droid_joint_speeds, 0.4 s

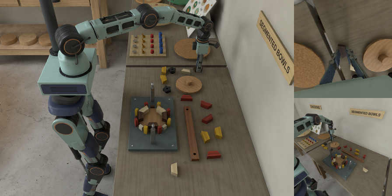R joints -25 79 0 36 1 64 27, 661 290 31, 1 1 -100, -4 -100 -1, 23. Torso joints 440. Base. Camera 367 -1033 1042, -1 72 -69, 100 0 0

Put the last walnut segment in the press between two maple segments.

[0.00, -0.11, 0.00, 0.10, 0.00, 0.01, 0.00, 0.91, 0.000, 0.000, 0.000, 0.000]
